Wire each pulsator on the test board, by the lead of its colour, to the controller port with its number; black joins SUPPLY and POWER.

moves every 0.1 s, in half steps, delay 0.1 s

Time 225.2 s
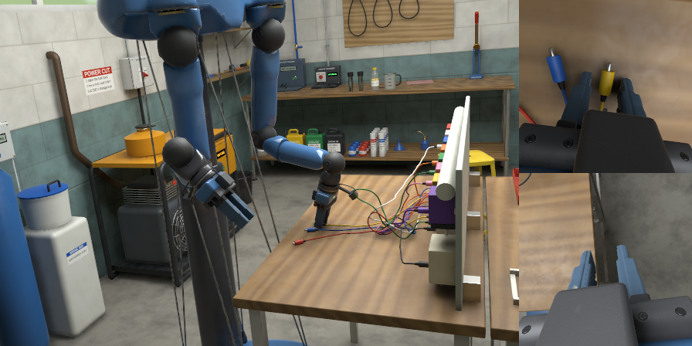C515 R483606539564573477467500406029e444594626 L538666673476596513548500588034e496592720

hold
hold
hold
hold
hold
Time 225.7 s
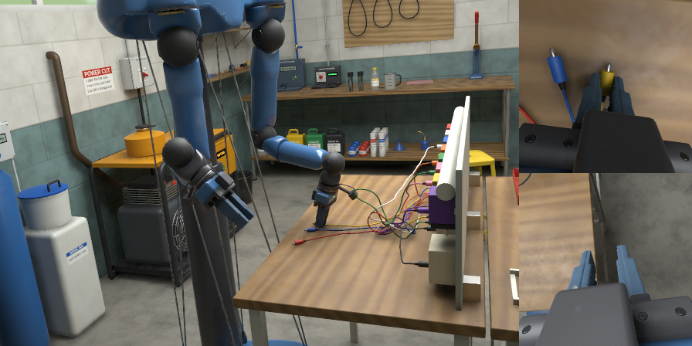C515 R483606539564573477466500406029e444594626 L538666673476596513548500588014e496592720

hold
hold
L500474500502496499500
L503446495502488499500
L509436479500468500500
L515438465500448500500
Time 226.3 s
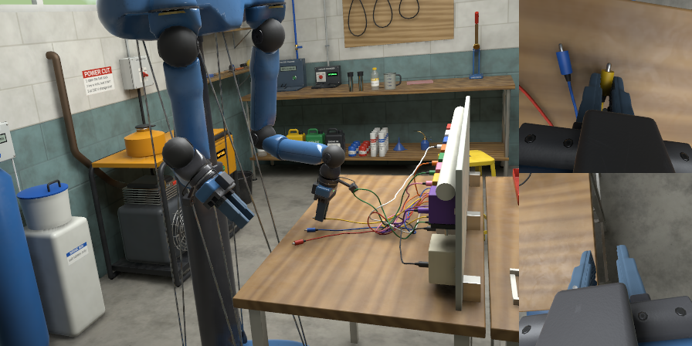C515 R483606539564573477467500406029e444594626 L538658672475596512541499591014e496592721

L520444451500438500500
L524452444501436502500
L527460441499436502500
L531464440498436501500
L531466438500436500500
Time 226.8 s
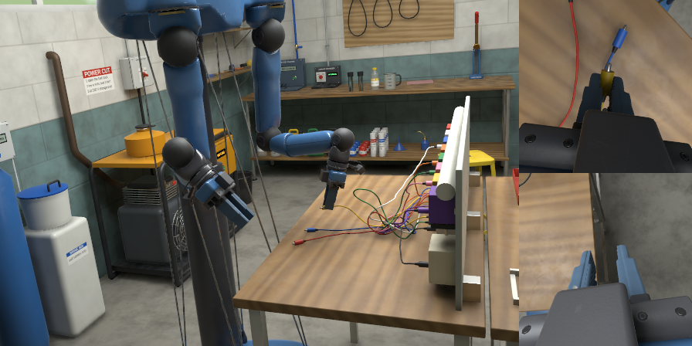C515 R483606539564573477467500406029e444594626 L545645658473596496483500599014e501593715

L531468438500436500500
L530468436500434500500
L532470435500434500500
L534470435500436500500
L535472437500436500500
